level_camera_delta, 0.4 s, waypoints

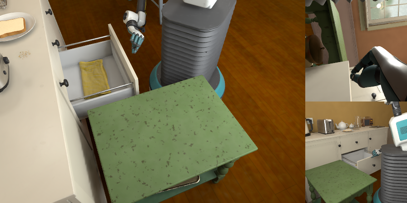R -102 788 948, -27 56 -79, 69 -46 -56, 0, tips 15 39 124, 17 51 125, 6 44 68, -10 41 60, -21 40 55. Camera 1383, 0 80 60, 100 0 0

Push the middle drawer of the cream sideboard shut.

R493575513526525522501t501504499i500497499m500500501r500500500l500500500
